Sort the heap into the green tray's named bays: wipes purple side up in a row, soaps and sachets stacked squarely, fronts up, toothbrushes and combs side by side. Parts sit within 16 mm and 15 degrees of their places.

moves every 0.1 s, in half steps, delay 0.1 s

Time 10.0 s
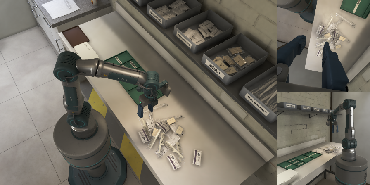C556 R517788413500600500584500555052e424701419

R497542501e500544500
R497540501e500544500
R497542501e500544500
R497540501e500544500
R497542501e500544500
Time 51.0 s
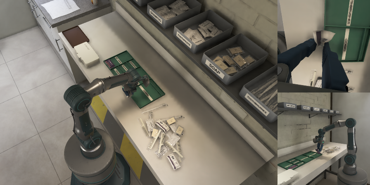C556 R488842485493597523594499533021e427748409

R409494591520482510500
R408496589520482510500
R408496590519482511500
R409500589526484515500
R413506587540484523500
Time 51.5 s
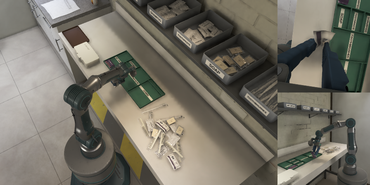C556 R464842508482592535589500546021e427748411

R434514564551488531500
R468518534560492536500
R493520512560498536500
R504522505551500531500
R505528503541500525500
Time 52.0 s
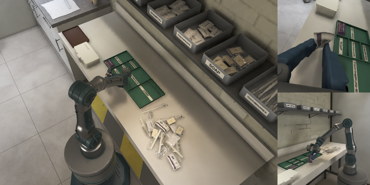C556 R450847521457562566584501554021e433749418

R504536501531500518500
R503532499521502512500
R500516500
R498502499
hold
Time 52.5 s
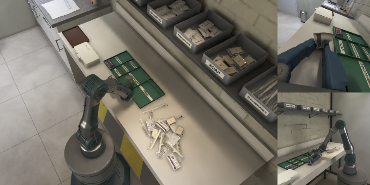C556 R451854522450538578584500554021e445753429

R499498497
hold
hold
R501498496
hold
hold
